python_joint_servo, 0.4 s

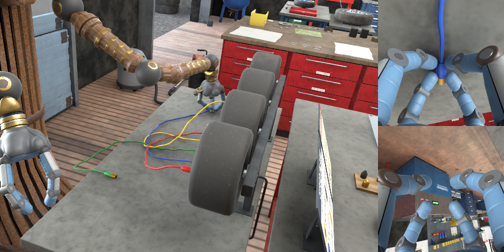R joints 95 98 -102 135 48 -67 49, 571 -561 252, 53 -33 -78, 85 16 51, 47, tips 0 -33 179, 33 0 179, 0 33 179, -33 0 179. L joints -9 61 85 82 -58 -78 -58, 677 650 17, 11 19 -98, -96 -22 -15, 23, tips 0 22 174, 21 -1 175, 0 -21 175, -22 0 175. Torso joints 325. Base. Camera 1064 -1056 829, -25 84 -47, 94 34 10
right.servo_j([1.658, 1.710, -1.773, 2.351, 0.833, -1.177, 0.847])
right.gripper.move(0.047)
right.move_thumb(0.000, -0.033, 0.179)
right.move_index(0.033, 0.000, 0.179)
right.move_middle(0.000, 0.033, 0.179)
right.move_ring(-0.033, 0.000, 0.179)
left.servo_j([-0.157, 1.072, 1.486, 1.425, -1.015, -1.362, -1.016])
left.gripper.move(0.023)
left.move_thumb(0.000, 0.022, 0.174)
left.move_index(0.021, -0.001, 0.175)
left.move_middle(0.000, -0.021, 0.175)
left.move_ring(-0.022, 0.000, 0.175)
torso.move(0.325)
base.move(0.000, 0.000, 0.000)

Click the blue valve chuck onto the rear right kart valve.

right.servo_j([1.659, 1.712, -1.771, 2.351, 0.835, -1.177, 0.846])
right.move_ring(-0.034, -0.001, 0.179)
left.servo_j([-0.161, 1.065, 1.491, 1.426, -1.004, -1.350, -1.016])
left.gripper.move(0.001)
left.move_thumb(0.000, 0.013, 0.170)
left.move_index(0.004, 0.000, 0.165)
left.move_middle(-0.001, -0.004, 0.165)
left.move_ring(-0.003, 0.000, 0.165)
